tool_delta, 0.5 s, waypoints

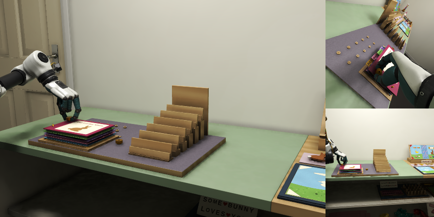R -346 321 1269, 0 100 1, 96 1 -29, 15, tips 15 32 123, 24 61 125, 6 63 125, -10 43 56, -22 42 51. Base. Camera 400, 0 23 97, 100 1 0

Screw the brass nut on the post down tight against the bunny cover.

R500503500499499538485t501512497i499495498m499492497r500500500l501499501 B500500500
